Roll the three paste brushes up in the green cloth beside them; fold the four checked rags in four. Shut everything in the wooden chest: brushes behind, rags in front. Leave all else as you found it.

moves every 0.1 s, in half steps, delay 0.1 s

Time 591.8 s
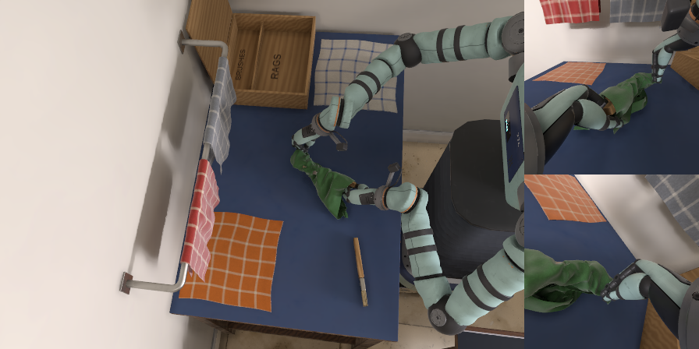C566 R502823409500600500400500495000t509535605i518535603m505546608e577785463 L533825379476573564593500536000t513468606i518456606m504461606e583801288

L497466506489500495500t501487496m500505498e480494519
L497466504489500495500t501486495i499511496m500505497e478494519
L495466505490500497500t501485495e478494519
L494466503490500497500t501483494i498512495m501505497e478492521
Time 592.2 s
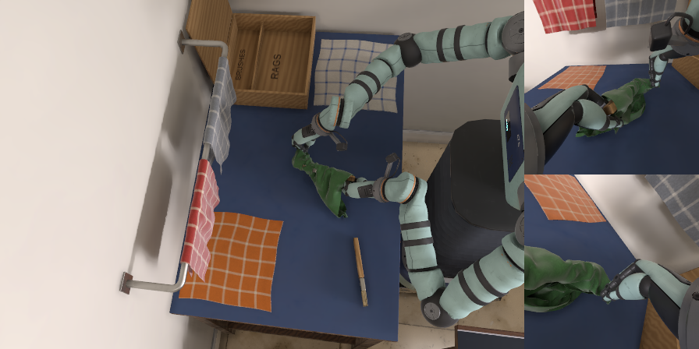C566 R502823409500600500400500495000t509536605i518535603m505546608e577785463 L532818380478579558593500536000t513467606i519457606m503461606e579800292

L492468501489500495500m501505497
L490470499487500494500
L485472496487500494500
L483474492487502494500
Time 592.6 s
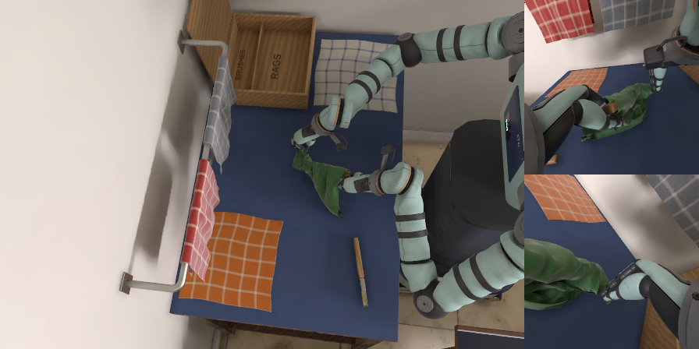C566 R502823409500600500400500495000t509536605i518535603m505546608e577785463 L529813380482584550593499536000t513467606i519456606m504461606e574798297

L483474490487502492500
L481474490487500492500t501485495i498511496
L481476490489500493500t501484494i498512495
L480476488489500493500i498513495
